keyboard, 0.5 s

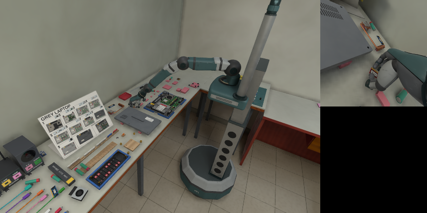R -176 942 1276, -1 100 -1, -98 0 17, 10, tips 17 27 106, 18 60 107, 6 43 75. Base. Camera 1737, 3 58 81, 100 -5 0

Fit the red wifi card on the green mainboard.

> x4 thumb 0 4 -1 index 1 -1 0 middle 0 0 -3
